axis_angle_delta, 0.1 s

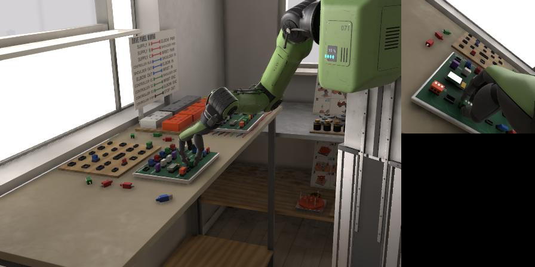R 338 -366 36, 0 -1 -100, 50 -87 1, 7, tips 15 36 124, 24 58 125, 6 59 124, -10 43 56. Base. Camera 1061 755 545, -54 -79 -30, -82 57 -4

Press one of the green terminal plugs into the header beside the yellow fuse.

position: 0.1 -0.1 -0.1; rotation: -0.05 0.97 -0.22 0.5; gripper: 0.0; thumb: 0.0 0.0 0.1; index: -0.1 0.0 0.0; middle: 0.0 -0.1 0.0; ring: 0.0 0.0 0.0
base: 0.0 0.0 0.0
